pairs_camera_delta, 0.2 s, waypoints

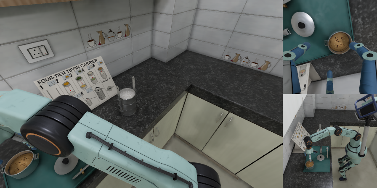R -506 218 516, 1 74 67, -100 0 2, 114, tips 0 -65 147, 56 32 147, -57 32 147. Base. Camera 656, 0 -75 -66

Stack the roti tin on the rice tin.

position x=-30 y=+41 z=+6 rotation rx=+0.0 ry=-0.1 rz=+0.5 grip=+1 thumb thumb_x=+0 thumb_y=+0 thumb_z=+0 index index_x=+0 index_y=+0 index_z=+0 middle middle_x=+0 middle_y=+0 middle_z=+0 | base forward=+0 left=+0 turn_left=+0.0
